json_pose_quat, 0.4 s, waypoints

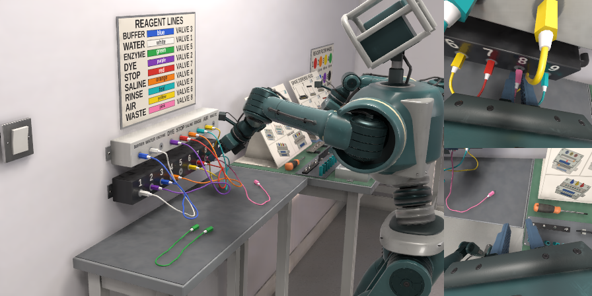R 366 -397 1040, 54 19 -82, 34 -94 0, 31. L 623 -104 970, 73 0 -68, 1 -100 1, 12. Base. Camera -234 1564 1516, 43 -86 -26, -90 -45 1
{"right": {"position": [0.366, -0.397, 1.040], "rotation": [0.050, -0.939, -0.164, -0.298], "gripper": 0.031}, "left": {"position": [0.623, -0.104, 0.970], "rotation": [0.000, 0.917, 0.006, 0.399], "gripper": 0.012}, "base": [0.000, 0.000, 0.000]}

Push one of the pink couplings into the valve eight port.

{"right": {"position": [0.367, -0.397, 1.040], "rotation": [0.050, -0.939, -0.164, -0.297]}, "left": {"position": [0.635, -0.104, 0.971], "rotation": [0.002, 0.915, 0.005, 0.403], "gripper": 0.000}}
